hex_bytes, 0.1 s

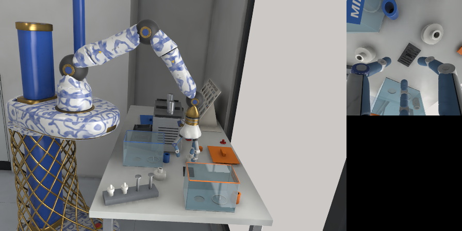R 111 539 1070, -1 100 -1, 100 1 2, 66, tips 0 -41 147, 36 21 146, -35 20 146. Base. Camera 1349, 3 32 95, 100 -9 0

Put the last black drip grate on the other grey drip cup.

80E81080680180C81288A800800800800800800800800800800800800
